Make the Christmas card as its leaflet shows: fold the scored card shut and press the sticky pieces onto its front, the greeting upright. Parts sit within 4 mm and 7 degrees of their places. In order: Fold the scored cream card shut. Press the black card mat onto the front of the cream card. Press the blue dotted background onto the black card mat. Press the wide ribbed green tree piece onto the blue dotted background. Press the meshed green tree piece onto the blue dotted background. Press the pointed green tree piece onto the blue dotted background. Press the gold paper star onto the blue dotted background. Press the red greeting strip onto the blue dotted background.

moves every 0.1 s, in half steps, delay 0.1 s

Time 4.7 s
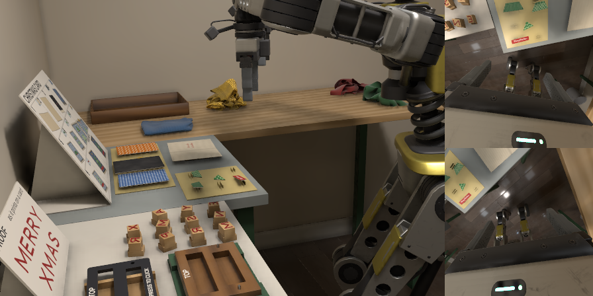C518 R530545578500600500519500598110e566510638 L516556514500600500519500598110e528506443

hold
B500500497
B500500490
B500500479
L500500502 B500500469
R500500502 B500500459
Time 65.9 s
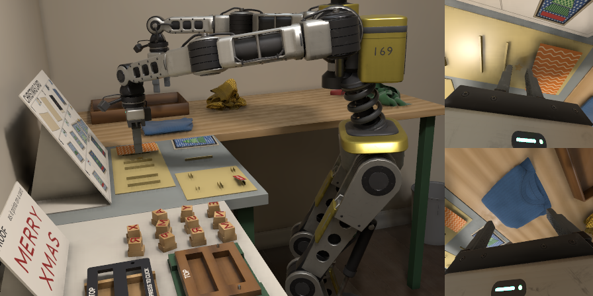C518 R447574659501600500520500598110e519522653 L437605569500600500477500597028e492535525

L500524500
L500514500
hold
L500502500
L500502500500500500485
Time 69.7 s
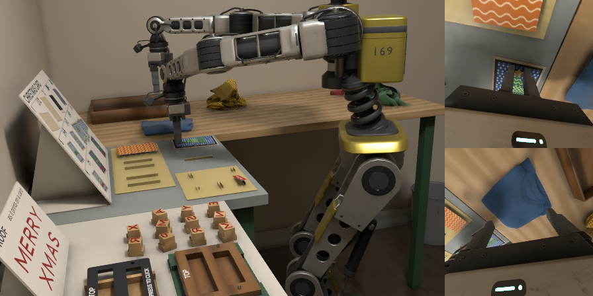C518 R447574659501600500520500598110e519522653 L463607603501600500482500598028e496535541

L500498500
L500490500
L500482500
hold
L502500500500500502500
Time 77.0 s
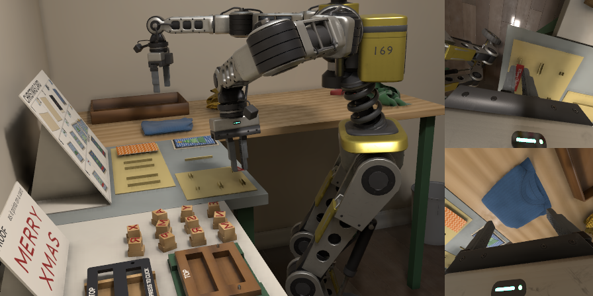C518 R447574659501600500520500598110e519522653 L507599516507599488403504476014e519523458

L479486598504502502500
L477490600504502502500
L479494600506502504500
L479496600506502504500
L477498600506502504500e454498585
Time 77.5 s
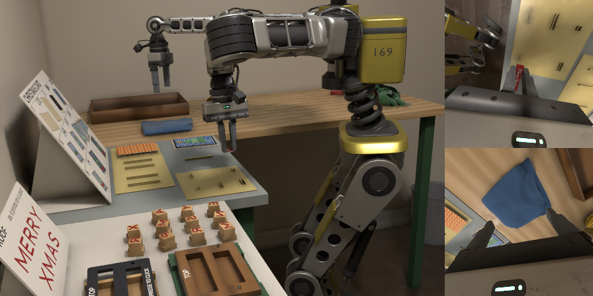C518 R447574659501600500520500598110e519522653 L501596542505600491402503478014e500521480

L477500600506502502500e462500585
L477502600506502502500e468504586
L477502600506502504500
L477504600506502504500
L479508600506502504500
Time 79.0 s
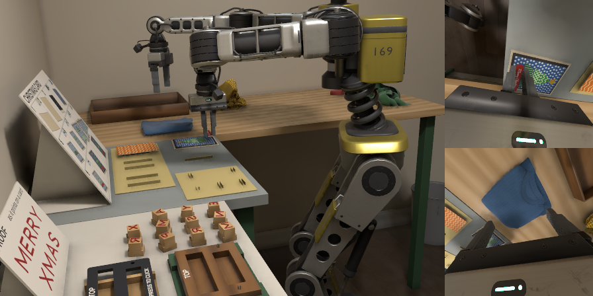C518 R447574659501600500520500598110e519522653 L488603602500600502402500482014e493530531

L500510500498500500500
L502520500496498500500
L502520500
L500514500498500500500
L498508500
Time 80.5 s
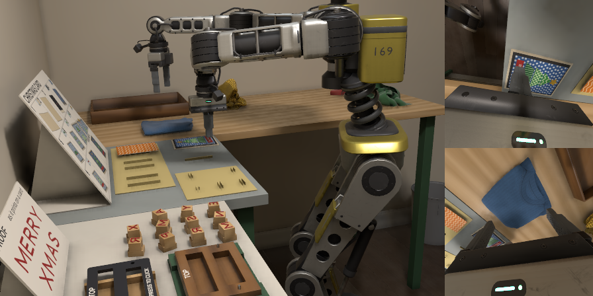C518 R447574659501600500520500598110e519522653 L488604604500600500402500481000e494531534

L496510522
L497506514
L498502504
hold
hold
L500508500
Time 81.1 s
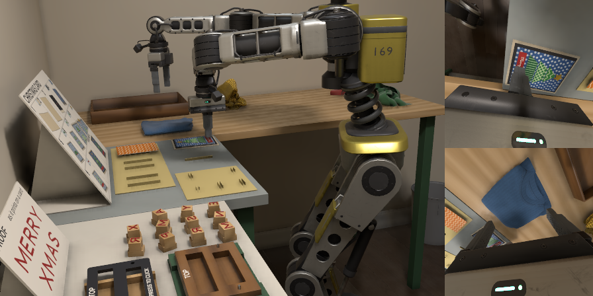C518 R447574659501600500520500598110e519522653 L487605607500600500402500481000e495532538

L498516500
L498518500
L500514500
hold
hold
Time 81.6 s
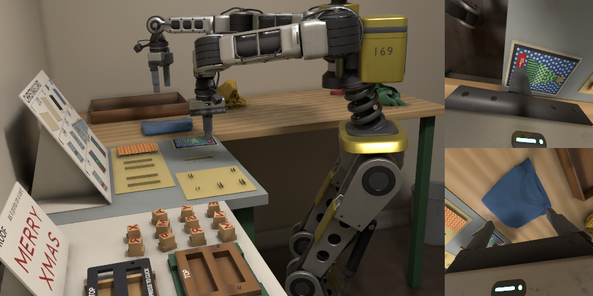C518 R447574659501600500520500598110e519522653 L487607607500600500402500481000e495533538

L500498500
L500482498
L499458486
L500440470502500500540
L500436444502500500540
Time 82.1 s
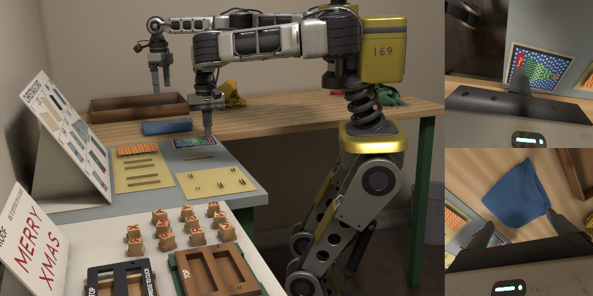C518 R447575659501600500520500598110e519522653 L487601605500600500402500481000e494531536

L500440420500500500540
L499446406498500500540e491454404
L499452402500500500540
L501458404500500498532
L500466412
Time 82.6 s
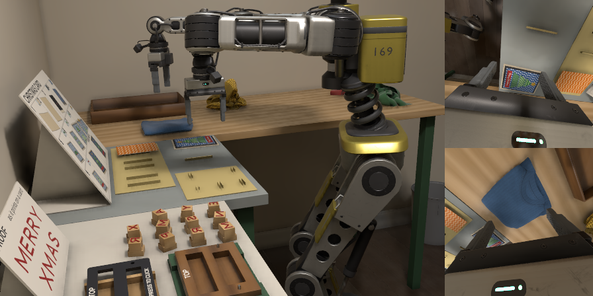C518 R447574659501600500520500598110e519522653 L487586580499600501402500481110e492518508

L501476432
L501486454
L500494476
hold
hold
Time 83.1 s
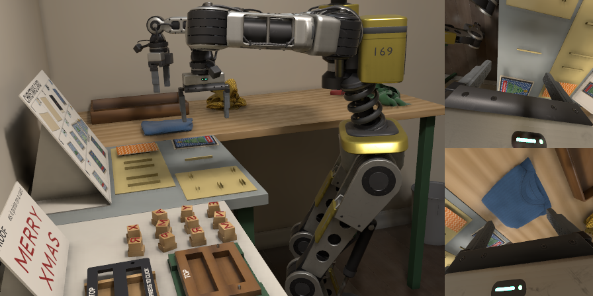C518 R447574659501600500520500598110e519522653 L487582569500600501402500481110e494516497

hold
hold
hold
hold
hold
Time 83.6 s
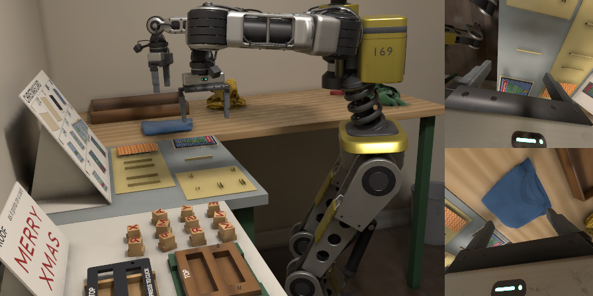C518 R447574659501600500520500598110e519522653 L487582569500600501402500481110e494516497

hold
hold
hold
hold
hold
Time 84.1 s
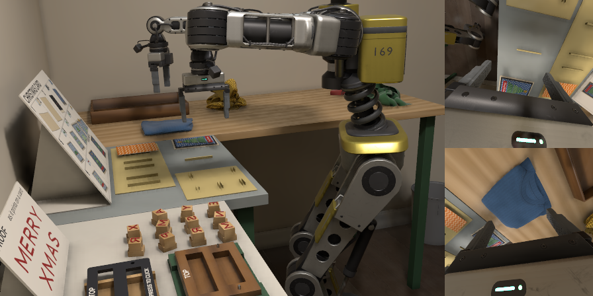C518 R447574659501600500520500598110e519522653 L487582569500600501402500481110e494516497

done
